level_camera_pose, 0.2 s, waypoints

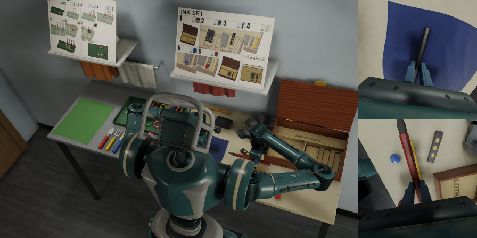R 160 1415 940, 0 100 0, 42 0 91, 15. L -92 1495 1110, 0 100 -1, -41 0 -91, 13. Base. Camera 1512, -11 75 65, 99 15 0
R540854485500600500542500591015 L477874527500600499459500409013 B500500500

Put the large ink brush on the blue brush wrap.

R540854485500600500541500591000 L477874527500600499459500409028
